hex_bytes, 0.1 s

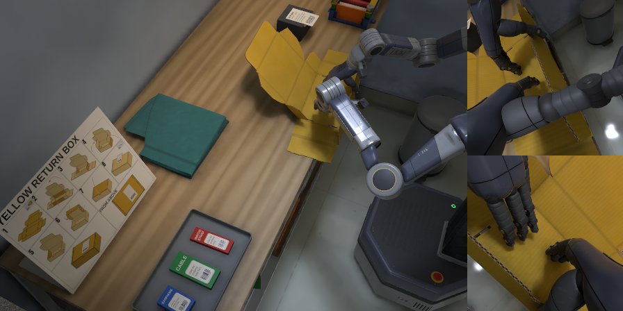R 369 1178 1170, 26 96 -6, -95 26 19, 96, tips 15 -9 122, 21 106 124, 4 101 124, -13 107 121, -28 105 102. L 298 1174 1017, -6 98 -21, -25 -22 -94, 96, tips 122 -1 31, 29 -132 107, 5 -144 111, -15 -147 95, -33 -114 95. Base. Camera 2008, -1 79 61, 100 1 0

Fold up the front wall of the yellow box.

80480380080080080000080080080080080080080080080080080080080080080083B9047E98158077AF0008008008008008008007F97C27C9800800800800800800800800800
